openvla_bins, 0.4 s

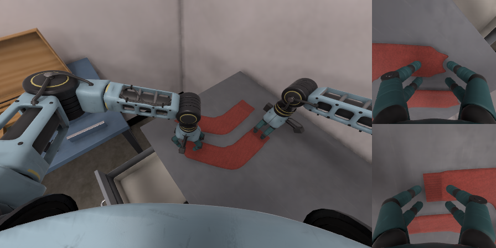R 330 24 611, 0 52 85, -81 50 -31, 45, tips 18 -31 131, 19 31 131, -19 31 131, -19 -31 131. L 8 74 582, 0 52 85, -97 -21 13, 47, tips 19 31 131, 19 -32 131, -19 -31 131, -19 31 131. Base. Head 3 58. Camera 787, 0 -52 -85

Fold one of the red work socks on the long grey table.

127 131 134 128 125 124 104 128 128 128 128 128 128 128 128 128 128 128 128 125 131 134 128 128 128 106 128 128 128 128 128 128 128 128 128 128 128 128 128 128 128 128 128
